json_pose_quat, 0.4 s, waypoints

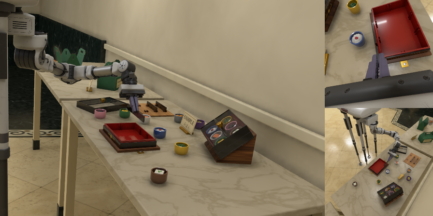R 666 -191 95, -2 -69 -72, -100 4 0, 4. Base. Camera -16 -1669 543, 47 85 -25, 88 -46 11
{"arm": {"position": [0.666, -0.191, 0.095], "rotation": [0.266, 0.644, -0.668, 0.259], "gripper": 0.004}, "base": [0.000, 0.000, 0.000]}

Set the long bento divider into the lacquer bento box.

{"arm": {"position": [0.599, -0.302, 0.088], "rotation": [0.269, 0.647, -0.664, 0.260], "gripper": 0.000}}
